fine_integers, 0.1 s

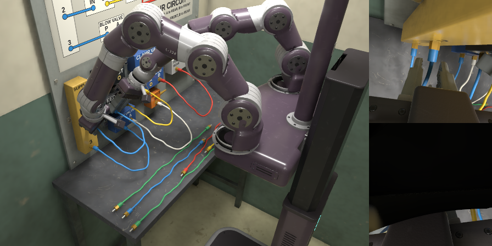R 555 178 1021, 43 46 -78, 1 -86 -51, 22. L 527 293 1017, 44 -32 -84, 1 -93 36, 26. Base. Camera -219 857 1693, 45 -67 -59, -81 -58 3
55520,17759,102097,-25532,1475,-5745,2186,52697,29339,101650,27068,1281,6250,2626,0,0,0

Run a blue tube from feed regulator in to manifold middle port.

55554,17753,102070,-25533,1476,-5741,2186,52755,29320,101582,27062,1292,6275,2807,27,2,-5
